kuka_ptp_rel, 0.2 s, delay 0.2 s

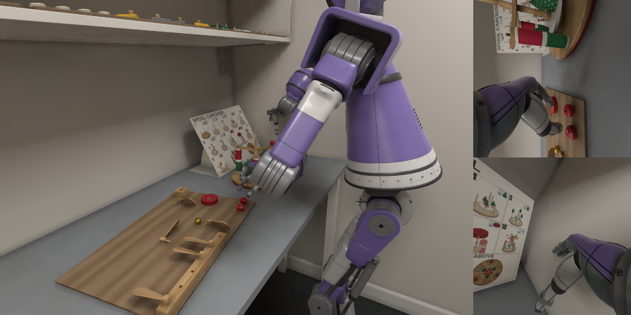R joints -63 132 30 108 25 -79 140, 490 -400 172, 27 -32 -91, 59 -69 42, 96, tips 15 -12 123, 21 106 124, 4 106 125, -13 107 122. L joints 35 34 -81 117 -30 -98 37, 343 143 62, 31 68 -67, -91 41 -1, 24, tips 15 -20 124, 15 -74 125, 6 -44 75, -10 -40 66. Torso joints 520. Base. Camera -135 899 501, 53 -78 -33, -84 -54 -4

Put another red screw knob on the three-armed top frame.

L: PTP_REL {A1 -0.86, A2 -0.88, A3 -0.05, A4 -3.68, A5 -0.39, A6 2.49, A7 1.76}
L: GRIP(24.0)
